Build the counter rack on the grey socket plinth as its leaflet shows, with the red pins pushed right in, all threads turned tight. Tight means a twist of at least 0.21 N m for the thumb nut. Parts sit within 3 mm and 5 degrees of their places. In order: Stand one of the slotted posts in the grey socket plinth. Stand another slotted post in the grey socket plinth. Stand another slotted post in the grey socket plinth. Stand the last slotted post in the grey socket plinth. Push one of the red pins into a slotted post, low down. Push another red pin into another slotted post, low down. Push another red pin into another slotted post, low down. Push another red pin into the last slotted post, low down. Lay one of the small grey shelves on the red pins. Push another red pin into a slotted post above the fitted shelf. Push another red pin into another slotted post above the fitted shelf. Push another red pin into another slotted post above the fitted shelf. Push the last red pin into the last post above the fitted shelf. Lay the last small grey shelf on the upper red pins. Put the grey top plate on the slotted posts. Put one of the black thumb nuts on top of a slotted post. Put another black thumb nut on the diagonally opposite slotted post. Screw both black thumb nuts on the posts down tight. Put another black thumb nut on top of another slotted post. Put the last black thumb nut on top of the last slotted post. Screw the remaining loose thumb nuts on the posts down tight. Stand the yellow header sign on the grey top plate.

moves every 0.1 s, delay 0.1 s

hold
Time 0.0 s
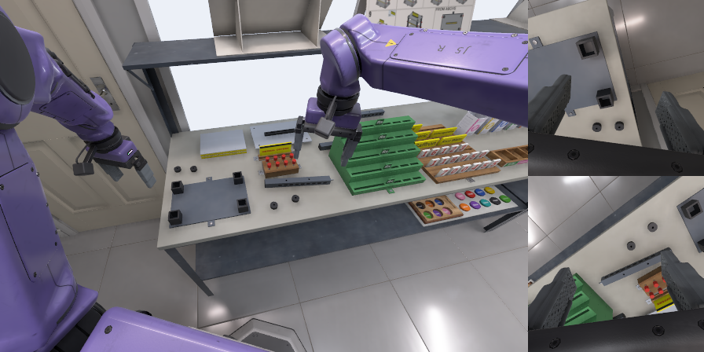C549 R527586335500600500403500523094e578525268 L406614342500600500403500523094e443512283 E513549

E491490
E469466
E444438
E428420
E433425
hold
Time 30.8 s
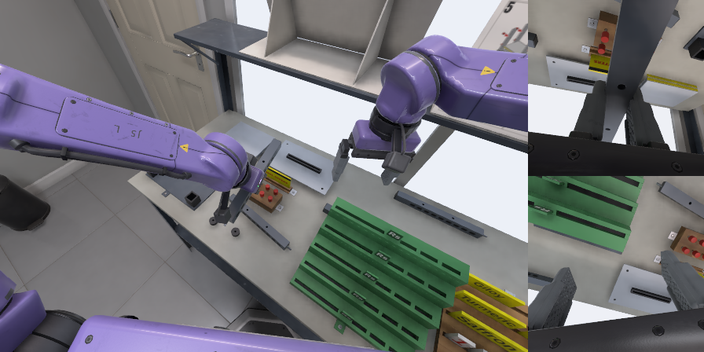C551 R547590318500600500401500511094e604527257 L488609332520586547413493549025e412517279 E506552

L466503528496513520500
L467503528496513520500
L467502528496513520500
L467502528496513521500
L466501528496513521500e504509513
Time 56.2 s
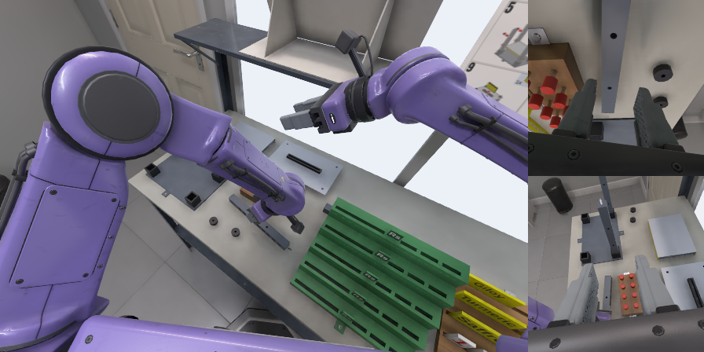C551 R509568342433556549559500581043e614564273 L491646326468591527426494433043e459531294 E506552

hold
hold
L500500500500500499500
hold
hold
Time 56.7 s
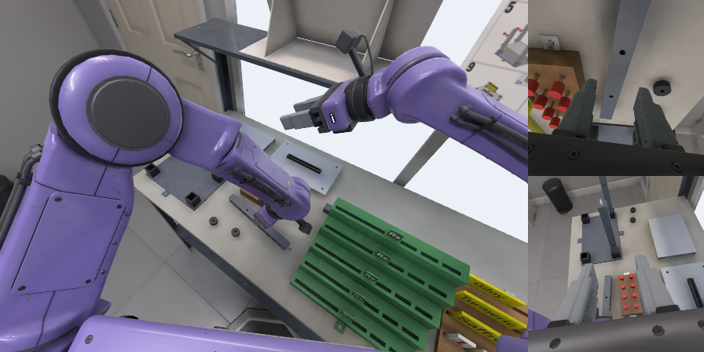C551 R509568342433556549559500581043e614564273 L494646325470591528431500428043e462530292 E506552

L498510501
L497521502
L495532504e511520510
L495535505e512522511
L495532505e510521510
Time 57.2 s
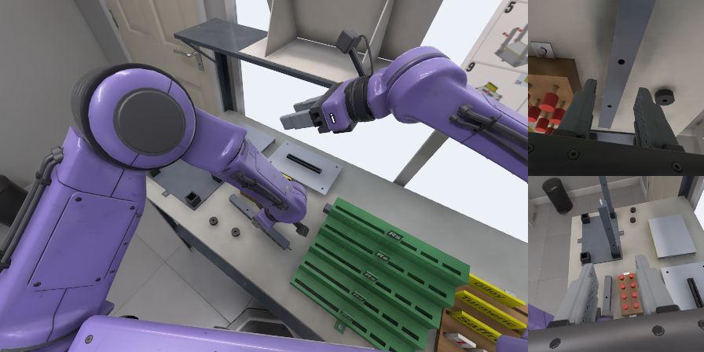C551 R509568342433556549559500581043e614564273 L493653326470591528431500428043e464533293 E506552

L496525503e508516507
L498515502
hold
hold
L500500500500500500460
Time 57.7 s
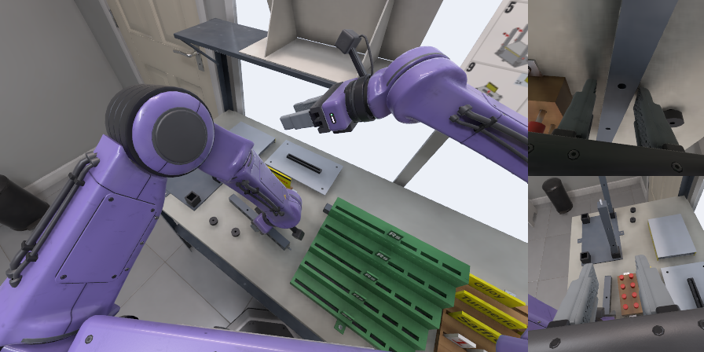C551 R509568342433556549559500581043e614564273 L492661327471591528431500428043e467540296 E506552

L500500500500500500460
L500500500500500500460
hold
L500498500
L500490500
L500481500
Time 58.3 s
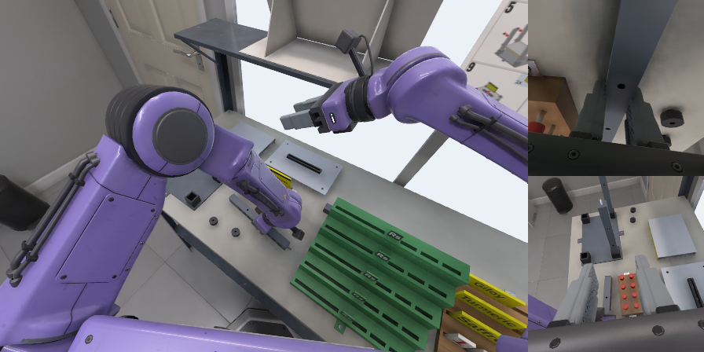C551 R509568342433556549559500581043e614564273 L492661327471591528431500428025e467540296 E506552

L499475500
L499475499
L500482500
hold
hold
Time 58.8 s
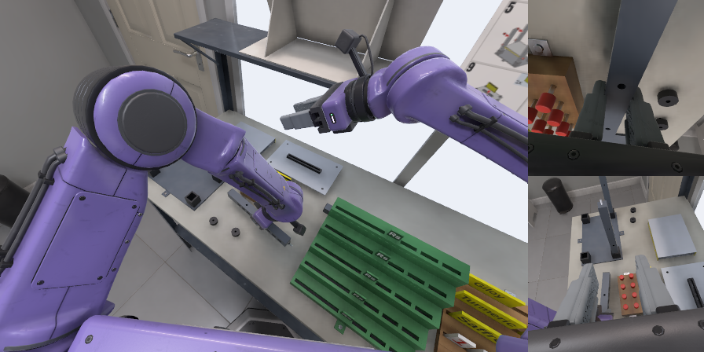C551 R509568342433556549559500581043e614564273 L492653327471591528431500428025e464534294 E506552

L500499500
hold
hold
hold
L492496500497504503500e491500505
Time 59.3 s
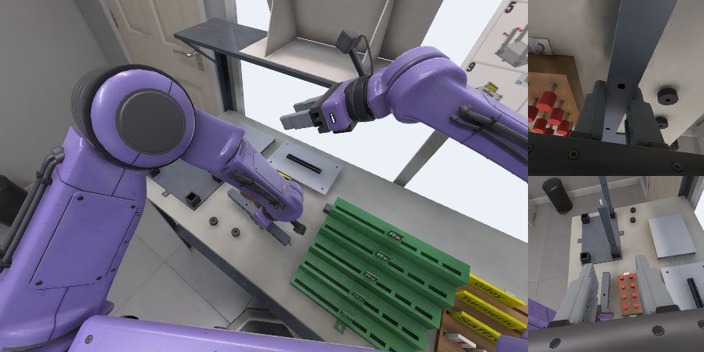C551 R509568342433556549559500581043e614564273 L492653327471591528431500428025e463533294 E506552

L483494501494509507500e484499507
L472491501491513511500e478498509
L467489501490516513500e477497507
L464488500489517513500
L464487501488518513500
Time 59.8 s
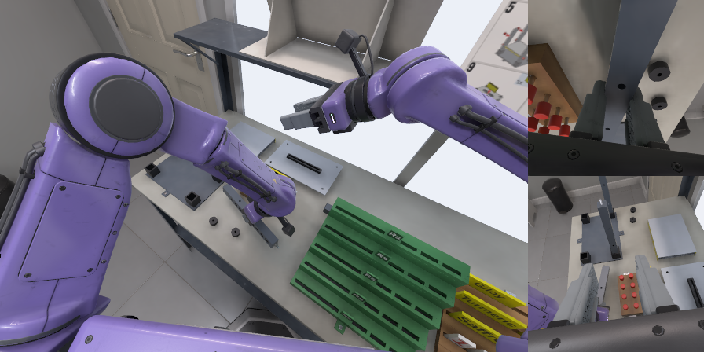C551 R509568342433556549559500581043e614564272 L483650327464590524422485440025e457533296 E506552

L463487501488518513500
L463487502488518513500e476496504
L463487502488518513500e476496503
L464487503488518513500e476497503
L464487503488518512500
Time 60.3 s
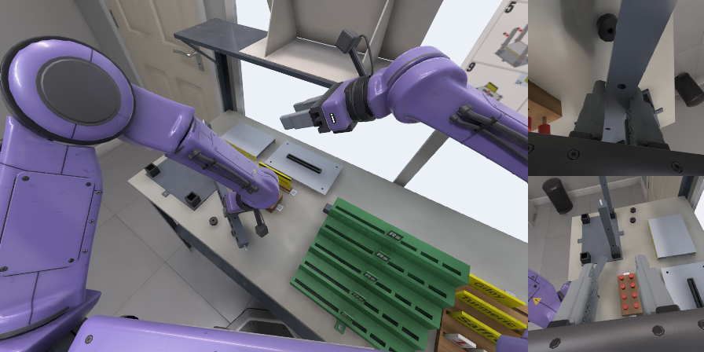C551 R509568342433556549559500581043e614564273 L468645328454587520414462466025e447531298 E506552

L465487504488517512500
L465487506487517512500
L466488507487517512500e480499501
L467488509487518512500e479500501
L467488511488518512500e480501501
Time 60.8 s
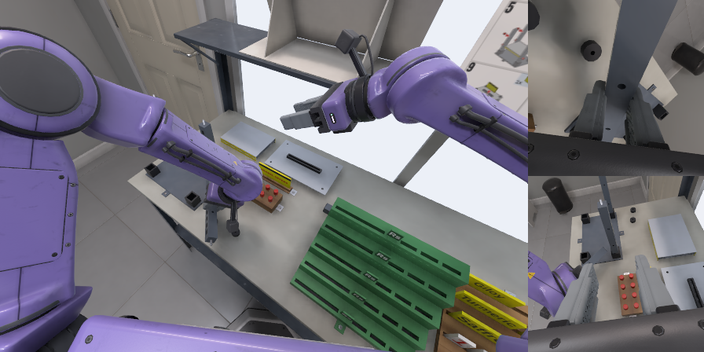C551 R509568342433556549559500581043e614564273 L454640330445582517417445497025e438529298 E506552

L468487513488518512500e481501500
L469487514488518512500
L470487515487518512500
L470487517487518512500
L471487519487518512500
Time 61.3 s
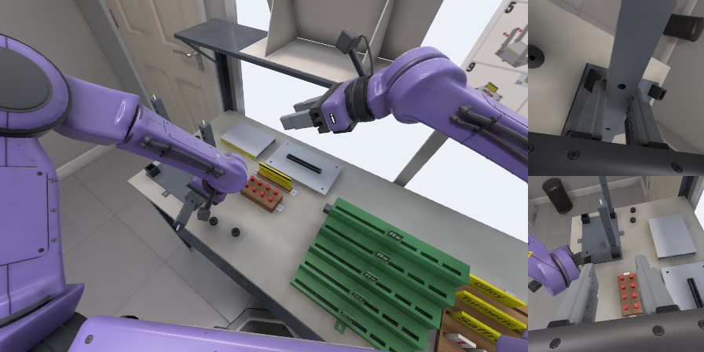C551 R509568342433556549559500581043e614564273 L440635336436575519431434529025e429530298 E506552

L471487520488518512500e482503500
L472487520488518512500
L473487520487518512500
L473487521487518512500
L473487522487518512500
